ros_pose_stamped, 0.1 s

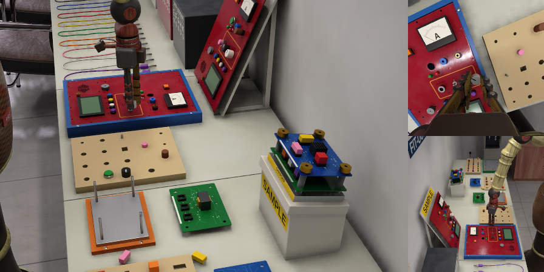R 494 213 908, 0 0 -100, -7 -100 0, 21. Base. Camera 736 -1279 1744, -2 84 -54, 100 3 1
pose: {position: {x: 0.4944, y: 0.2130, z: 0.9085}, orientation: {x: 0.999, y: -0.033, z: 0.001, w: 0.002}}
gripper: {position: 0.0211}
base: {forward: 0.0000, left: 0.0000, turn_left: 0.000}

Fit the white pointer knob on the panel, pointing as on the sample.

pose: {position: {x: 0.4920, y: 0.2197, z: 0.9087}, orientation: {x: 0.994, y: -0.112, z: 0.000, w: 0.003}}
gripper: {position: 0.0000}
base: {forward: -0.0001, left: 0.0000, turn_left: 0.000}
